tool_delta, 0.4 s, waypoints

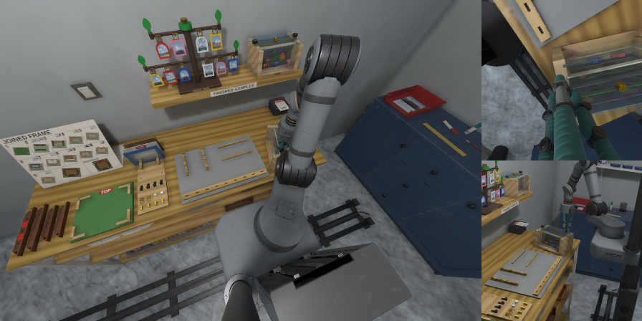R 213 668 490, -1 100 -1, -55 0 84, 24. Camera 864, 0 84 54, 100 0 0

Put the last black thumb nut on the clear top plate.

R463480518500499483476
